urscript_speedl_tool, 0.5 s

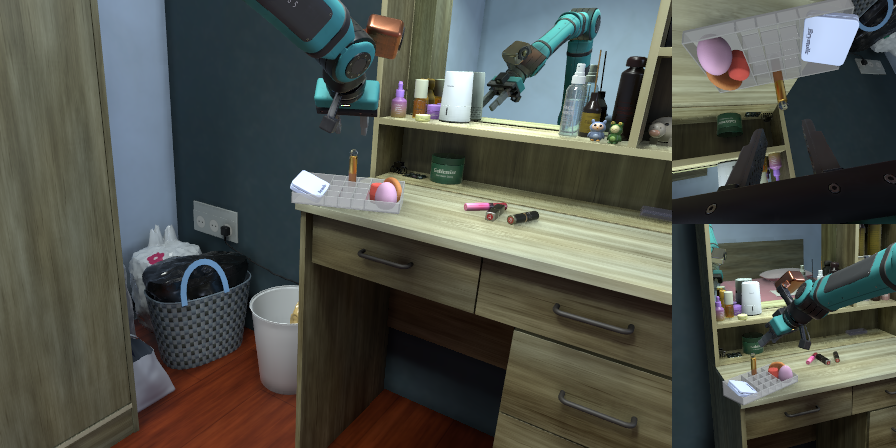R 36 131 996, 12 64 76, -99 0 15, 40. Camera 296, 1 32 95, 100 -5 0

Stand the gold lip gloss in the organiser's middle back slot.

speedl(in_tool([-0.010, 0.000, -0.029, 0.00, 0.00, 0.00]), a=5)
rq_move(161)
